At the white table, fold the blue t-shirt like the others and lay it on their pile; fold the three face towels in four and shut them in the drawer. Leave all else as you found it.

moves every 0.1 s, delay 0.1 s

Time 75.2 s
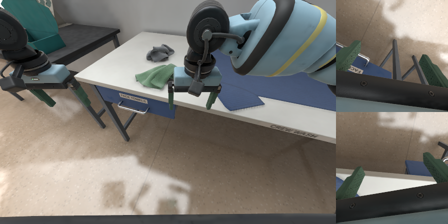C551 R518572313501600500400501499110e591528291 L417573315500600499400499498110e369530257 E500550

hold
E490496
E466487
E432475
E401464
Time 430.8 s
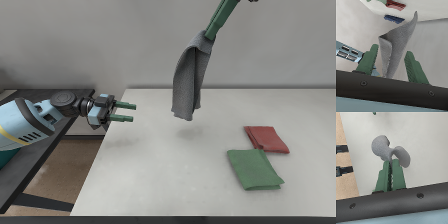C546 R524520330458591500498500600004e594515288 L469579321598521501499500600050e369564259 E500546

hold
hold
hold
hold
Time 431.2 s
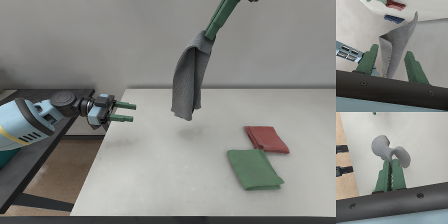C546 R524520330458591500498500600004e594515288 L469579321598521501499500600050e369564259 E500546

L512498501500505499500
L523497502499509497503e520516522
L528497503499511497500e526521525
R501500500500500501500 L528498502499511497500e528520524
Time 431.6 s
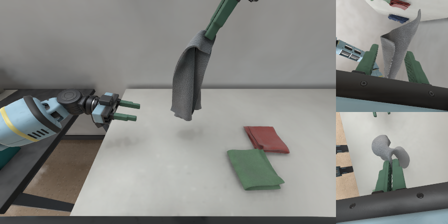C546 R524520330458591500498500600004e594515288 L474578322598519494506500600054e373567264 E500546

L528495502500511497500e530517524
R500500500 L528496502499511497500e532516523
L528497502499511498500e533512523
L527497502499511498503e534509522
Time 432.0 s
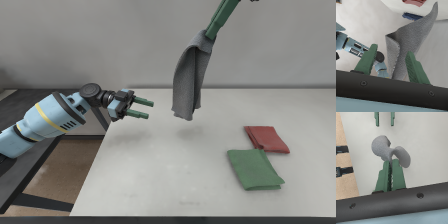C546 R524520330457590500499500600004e594515288 L486576323596515478522501597053e386574274 E500546

L527496502500511497500
L525496502500510497500
L516498501500507498500
hold
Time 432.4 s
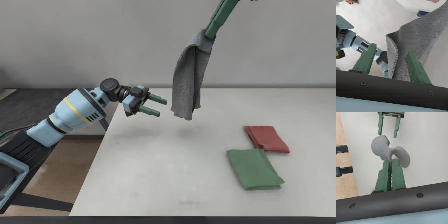C546 R524520330457590500499500600004e594515288 L497575324592511462538500593056e400577283 E500546

hold
hold
L500500500
hold
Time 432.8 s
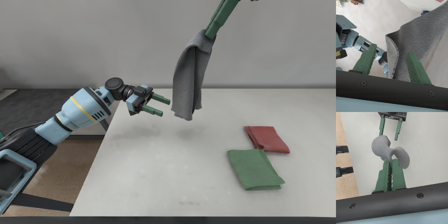C546 R524520330457590500499500600004e594515288 L498575324591510460540500592056e403577285 E500546

hold
hold
hold
hold
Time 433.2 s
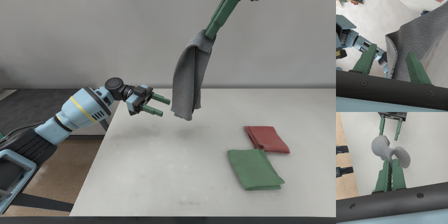C546 R524520330457590500499500600004e594515288 L498575324591510460540500592056e402577284 E500546

hold
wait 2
L507500497500500500496
L513500495500500500494e508509499
L516500493
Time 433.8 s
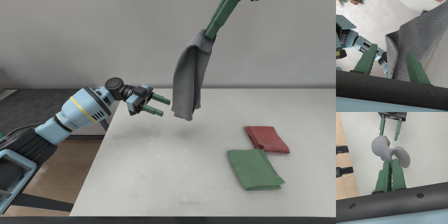C546 R524520330457590500499500600004e594515288 L499575323591510460540500592052e403577285 E500546

L516500493
L516500493
L516500493500500500495
L516500493
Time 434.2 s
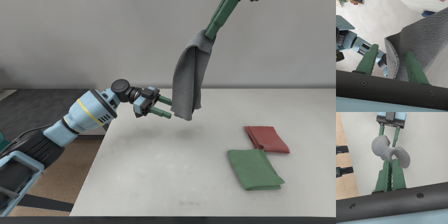C546 R524520330457590500499500600004e594515288 L507575320591510460540500592045e407581285 E500546

L515500493
L510500496
L503500499
hold
